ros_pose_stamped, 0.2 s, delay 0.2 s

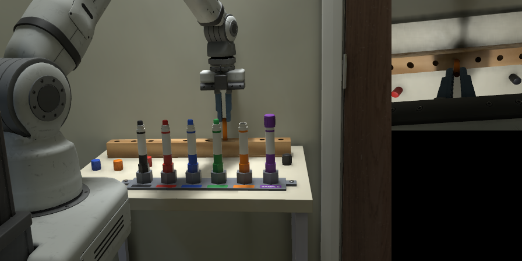R 616 -239 105, 0 0 -100, -1 -100 0, 11. Base. Camera -590 -374 353, 96 17 -23, 16 -99 -5
pose: {position: {x: 0.6162, y: -0.2392, z: 0.1049}, orientation: {x: -1.000, y: 0.003, z: 0.001, w: 0.000}}
gripper: {position: 0.0108}
base: {forward: 0.0000, left: 0.0000, turn_left: 0.000}

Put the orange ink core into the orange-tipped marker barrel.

pose: {position: {x: 0.6082, y: -0.2414, z: 0.1624}, orientation: {x: -1.000, y: 0.003, z: 0.001, w: 0.000}}
gripper: {position: 0.0080}
